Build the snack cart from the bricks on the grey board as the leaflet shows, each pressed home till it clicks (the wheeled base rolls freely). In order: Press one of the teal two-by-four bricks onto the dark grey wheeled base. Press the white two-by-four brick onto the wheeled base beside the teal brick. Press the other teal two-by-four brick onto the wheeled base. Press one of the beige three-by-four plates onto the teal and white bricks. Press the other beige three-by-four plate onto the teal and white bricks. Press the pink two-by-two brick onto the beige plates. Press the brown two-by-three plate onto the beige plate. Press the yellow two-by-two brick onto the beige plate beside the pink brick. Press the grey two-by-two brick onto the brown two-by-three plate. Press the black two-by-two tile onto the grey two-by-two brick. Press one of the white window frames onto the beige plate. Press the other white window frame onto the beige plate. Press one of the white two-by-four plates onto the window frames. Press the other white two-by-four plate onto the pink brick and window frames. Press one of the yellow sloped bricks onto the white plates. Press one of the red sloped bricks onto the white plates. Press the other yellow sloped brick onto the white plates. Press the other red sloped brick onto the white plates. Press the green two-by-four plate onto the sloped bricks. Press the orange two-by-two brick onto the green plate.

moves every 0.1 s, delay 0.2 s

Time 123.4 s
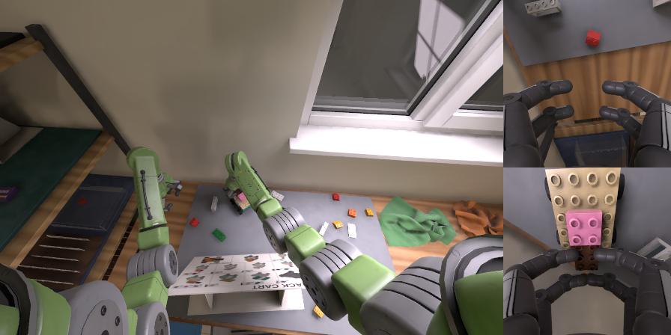C552 R480699369492599512421501439017t518483630i518516630m482506630r482494630e522625294 L417673342500600500473500404034t519525631i518475631m482476630r482524630e440631271

Rt500506497i500491496m500494497r500506497
Rt500505498i500493497m500497498r500503498
Rm500496498r500504498
Rt500506497i500491496m500495497r500505497
Ri500492497m500496498r500504498
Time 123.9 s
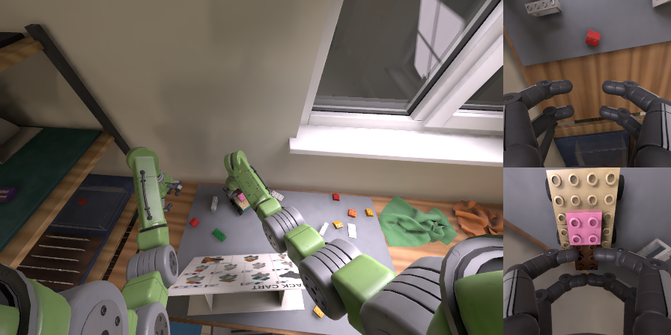C552 R480699369493599512421501439016t518483631i518516631m482506630r482494630e522625294 L417673342500600500473500404034t519525631i518475631m482476630r482524630e440631271

Rt500503499i500496499m500498499r500502499 L498498497
R501500499t500501500i500499500m500499500r500501500 L493495494
Rt500499500i500501500m500501500r500499500 L485491487501499500500
Rt500498500i500502500m500502500r500498500 L474487479501497500500
R501497499t500497500i500503500m500502500r500498500e500498501 L464485470500494500500e492488486
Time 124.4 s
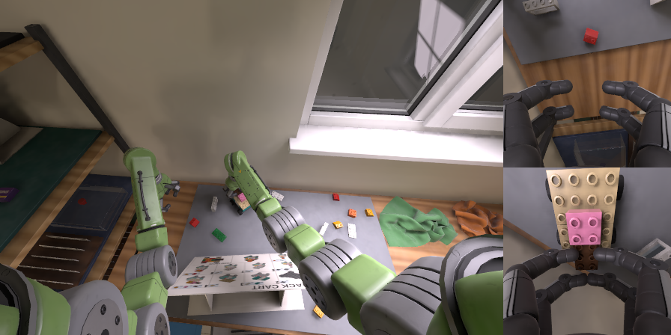C552 R480699369493599511421501439017t518483631i518515631m482506630r482493630e522625294 L415672340500600500473500404034t519525631i518475631m482476630r482524630e440631270

R500493499t500496500i500504500m500503499r500497499e499497502 L457486464499489500500e491482483
R500489500t500493500i500508500m500511500r500489500e499498501 L454490459499484501500e492485482
R501487499t500497500i500505500m500512500r500488500e500501501 L455494457500481501500e492490483
R502481499t500501500i500502500 L457496454500479501500
R502473498t500502500i500499500 L461498451499478500500
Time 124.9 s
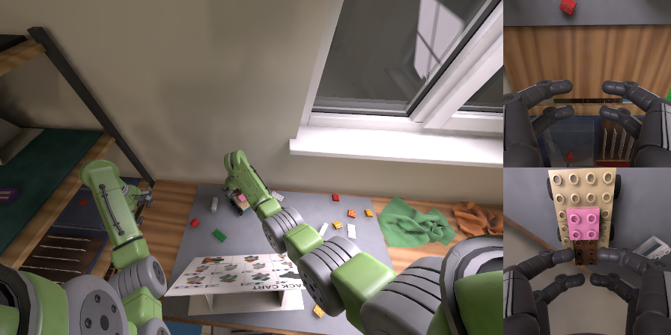C552 R480697369493599511421501439028t518477631i518521631m482513630r482487630e522626294 L394668323500600500492500400034t519525631i518475631m482476630r482524630e436627262

R504462494 L467499446499477500500
R509450484 L475499442499477501500
R516444474499501500500 L483500439500477501500
R523447465499504499500t500501500 L491502437500477501500
R532456465499507499500 L498508438499478501500
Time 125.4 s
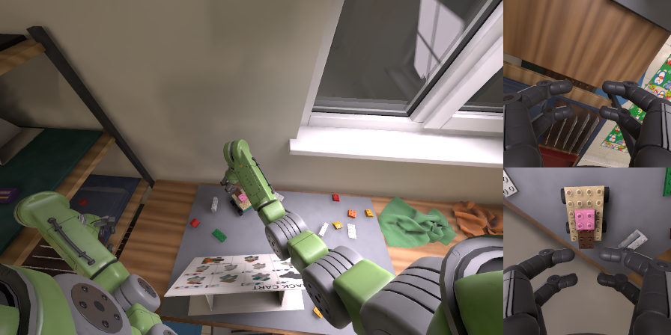C552 R483678365492599512421501439027t518478631i518521631m482520630r482479630e524627291 L376667295501600501532500405034t519525631i518475631m482476630r482524630e435625252

R544466471498508499500 L505518441499480501500e524514482
R555477482498510499500 L512529447499482500500
R563489493498511499500 L517537455499484500500
R568497500498512499500 L519539463499488500500
R570499503498512499500 L518535472
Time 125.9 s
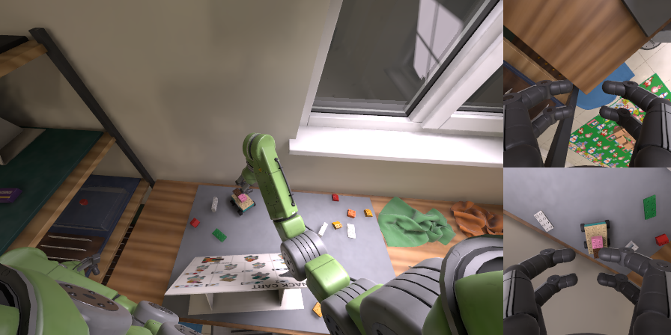C552 R504660352494599513413501451026t518479631i518521631m482520630r482479630e534630281 L377677266500600501564501424034t519525631i518475631m482476630r482524630e446630242

R570500503498513499500 L515528480
R570500503498514499500 L510519487
R570500503498514498500 L505510492
R569500504499515498500 L502504496
R569500504499515499500
